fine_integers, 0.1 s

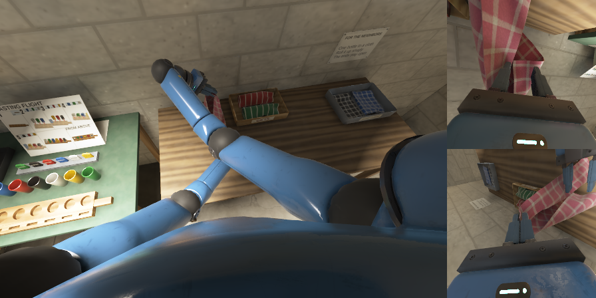R 658 -78 400, 16 -73 -67, -14 65 -74, 6. L 639 -56 184, 93 26 -27, -27 96 0, 44. Base. Camera 95 -13 932, 47 -9 -88, -19 -98 0
65819,-7762,39958,-3041,27749,-12353,614,63890,-5614,18419,-2567,18337,1897,4414,0,0,0

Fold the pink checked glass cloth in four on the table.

65801,-7727,39978,-3031,27745,-12355,425,64538,-5671,18380,-2888,18303,2140,4414,-4,10,2
